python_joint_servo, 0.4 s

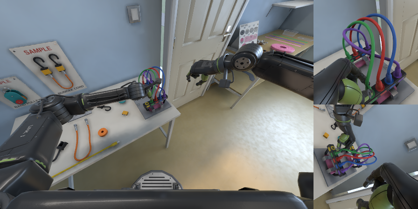R joints 99 61 -91 109 89 -46 -13, 524 -186 1062, 33 -2 -94, 49 86 15, 16, tips 15 25 124, 15 68 125, 7 44 74, -10 40 66, -21 39 59. L joints 72 29 -84 103 33 -73 105, 552 34 921, 15 -36 -92, -95 -33 -3, 0, tips 15 -37 124, 16 -58 125, 7 -44 64, -10 -41 57, -21 -40 52. Torso joints 427. Base. Head 0 50. Camera 100 -1 1392, 64 0 -77, 0 -100 0
right.servo_j([1.724, 1.056, -1.596, 1.909, 1.548, -0.810, -0.231])
right.gripper.move(0.016)
right.move_thumb(0.015, 0.025, 0.124)
right.move_index(0.015, 0.068, 0.125)
right.move_middle(0.007, 0.044, 0.074)
right.move_ring(-0.010, 0.040, 0.066)
right.move_little(-0.021, 0.039, 0.059)
left.servo_j([1.250, 0.513, -1.469, 1.798, 0.567, -1.280, 1.839])
left.gripper.move(0.000)
left.move_thumb(0.015, -0.037, 0.124)
left.move_index(0.016, -0.058, 0.125)
left.move_middle(0.007, -0.044, 0.064)
left.move_ring(-0.010, -0.041, 0.057)
left.move_little(-0.021, -0.040, 0.052)
torso.move(0.427)
base.move(0.000, 0.000, 0.000)
head.move(0.000, 0.874)

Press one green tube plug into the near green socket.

right.servo_j([1.723, 1.053, -1.596, 1.904, 1.550, -0.809, -0.234])
right.move_thumb(0.016, 0.025, 0.124)
right.move_middle(0.006, 0.044, 0.074)
left.servo_j([1.234, 0.518, -1.475, 1.792, 0.552, -1.265, 1.841])
left.move_thumb(0.019, -0.070, 0.107)
left.move_index(0.023, -0.025, 0.107)
left.move_middle(0.007, -0.045, 0.062)
left.move_ring(-0.010, -0.043, 0.056)
left.move_little(-0.022, -0.042, 0.051)
